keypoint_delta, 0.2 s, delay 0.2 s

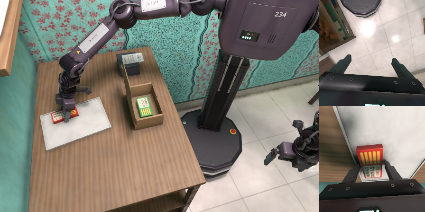R -422 855 606, -33 93 -17, 45 0 -89, 68. L 475 748 314, 0 100 0, 98 0 -19, 110. Base. Camera 1684, 2 79 61, 100 -3 0

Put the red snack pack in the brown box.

R501499500508500483490500519 L500500500500500500500500500 B500500500
